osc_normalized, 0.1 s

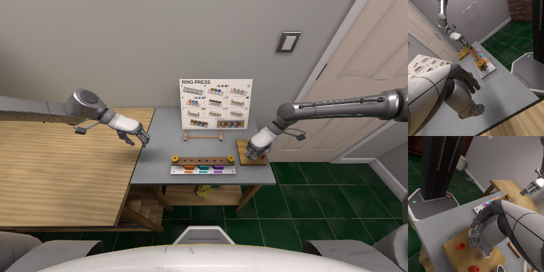R 473 -241 55, 0 0 -100, -43 90 0, 20, tips 15 31 135, 26 68 135, 6 66 136, -11 43 71. L 497 294 122, 0 0 -100, -1 100 0, 35, tips 14 -25 134, 26 -77 135, 7 -76 135, -11 -43 71. Base. Head 0 50. Camera 133 0 608, 64 0 -77, 0 -100 0

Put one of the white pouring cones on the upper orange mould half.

[0.000, 0.003, 0.069, 0.000, 0.001, 0.021, 0.95, -0.001, 0.014, -0.004, 0.000, 0.000, 0.000, 0.000, 0.000, 0.000, 0.000, 0.000, -0.012, 0.000, 0.000, 0.000, 0.000, 0.000, 0.000, 0.32, 0.000, 0.000, 0.000, 0.000, 0.000, 0.000, 0.000, 0.000, 0.000, 0.000, 0.000, 0.000, 0.000, 0.000, 0.000, 0.000, 0.000]
